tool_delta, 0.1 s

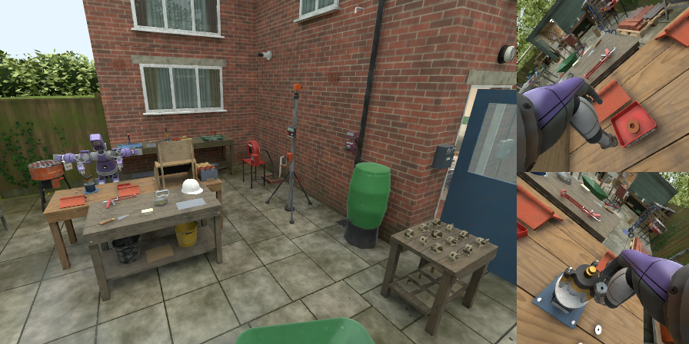R -2152 1116 2919, 0 100 0, 54 0 -84, 18, tips 15 31 124, 23 64 125, 6 64 125, -10 43 56. L -1779 1094 3089, 9 100 1, -43 3 90, 49, tips 15 -3 124, 15 -90 125, 6 -44 74, -10 -40 66. Base. Camera 2097, 0 34 94, 100 -1 0

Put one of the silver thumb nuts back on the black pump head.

R500500504500500519485t500514496i499493498m500493497r500500500 L500500500t500500500i500500500m500500500r500500500 B500500500
